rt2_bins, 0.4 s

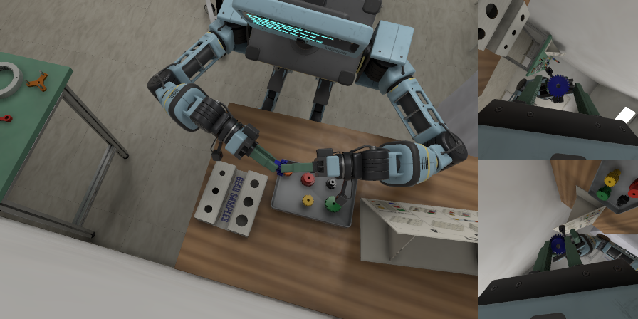R 597 30 1034, 27 94 -22, -64 1 -77, 25. L 596 63 1035, 32 -94 -13, 35 -1 94, 62. Base. Camera 887 71 1792, -34 -16 -93, -34 94 -3

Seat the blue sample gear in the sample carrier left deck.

0 128 128 128 128 128 128 254 128 128 128 128 128 128 185 128 128 128
